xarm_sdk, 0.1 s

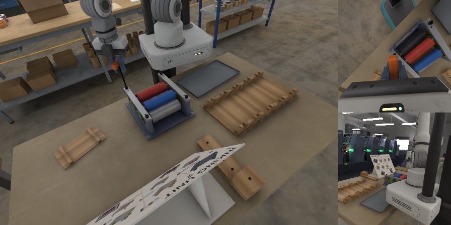R 276 -284 201, -1 0 -100, 46 89 0, 17. Base. Camera 893 -272 552, -66 17 -73, 35 93 -9
arm.set_servo_cartesian([276.5, -284.0, 201.0, 180.0, -0.4, 152.4])
arm.set_gripper_position(132)
base.move(0.0, 0.0, 0.0)

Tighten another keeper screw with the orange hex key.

arm.set_servo_cartesian([276.6, -285.0, 200.8, 180.0, -0.4, 178.9])
arm.set_gripper_position(0)
base.move(-0.1, 0.0, 0.0)
